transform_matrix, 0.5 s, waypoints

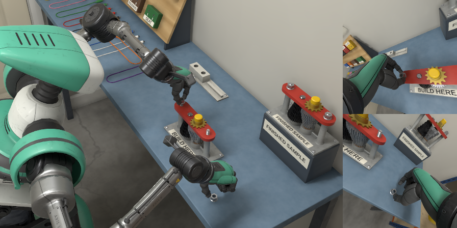R 555 -372 41, 4 2 -100, 96 26 4, 19, tips 15 23 124, 15 70 125, 6 44 75, -10 40 66, -22 40 59. L 556 -81 128, 4 2 -100, -79 -61 -5, 5, tips 16 -32 124, 16 -59 125, 6 -45 62, -10 -42 56, -22 -42 51. Base. Camera 206 -1052 1001, 23 70 -67, 95 -31 1
right matrix: -0.259 0.965 0.041 0.555 0.966 0.259 0.019 -0.372 0.007 0.045 -0.999 0.041; gripper: 0.019; thumb: 0.015 0.023 0.124; index: 0.015 0.070 0.125; middle: 0.006 0.044 0.075; ring: -0.010 0.040 0.066; little: -0.022 0.040 0.059
left matrix: 0.615 -0.788 0.041 0.556 -0.789 -0.615 0.020 -0.081 0.009 -0.045 -0.999 0.128; gripper: 0.005; thumb: 0.016 -0.032 0.124; index: 0.016 -0.059 0.125; middle: 0.006 -0.045 0.062; ring: -0.010 -0.042 0.056; little: -0.022 -0.042 0.051
base: 0.000 0.000 0.000

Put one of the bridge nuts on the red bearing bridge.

right matrix: -0.258 0.965 0.040 0.555 0.966 0.258 0.014 -0.372 0.003 0.043 -0.999 0.040; middle: 0.006 0.043 0.074; little: -0.021 0.039 0.059
left matrix: -0.080 -0.995 0.051 0.556 -0.997 0.079 -0.014 -0.081 0.009 -0.052 -0.999 0.122; gripper: 0.000; thumb: 0.016 -0.042 0.121; index: 0.018 -0.050 0.122; ring: -0.011 -0.043 0.056; little: -0.021 -0.040 0.052
base: 0.000 -0.001 0.000
